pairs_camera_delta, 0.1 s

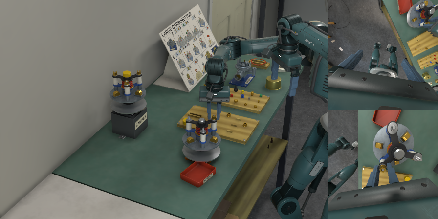R 189 24 1937, 2 86 52, -100 -1 6, 23. L 394 -84 1677, 2 85 52, -29 -49 82, 110. Base. Camera 1198, -2 -85 -52

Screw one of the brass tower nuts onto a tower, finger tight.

R: position x=+0 y=-1 z=+0 rotation rx=+0.0 ry=-1.3 rz=-0.8 grip=+6 | L: position x=+0 y=+0 z=+0 | base forward=+0 left=+0 turn_left=+0.0
